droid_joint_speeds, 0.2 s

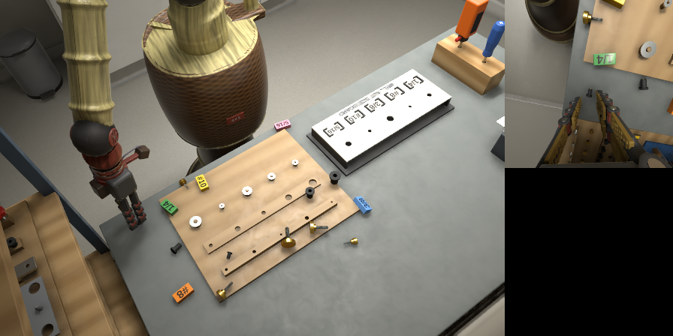R joints 42 14 40 93 -7 28 32, 432 -379 52, 3 -10 -99, 93 36 -1, 31. Torso joints 256. Base. Camera 1026 -256 891, -55 19 -81, 45 89 -9

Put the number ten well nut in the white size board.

[0.09, 0.01, -0.06, 0.02, 0.38, 0.06, -1.65, 0.76, 0.000, 0.000, 0.000, 0.00]
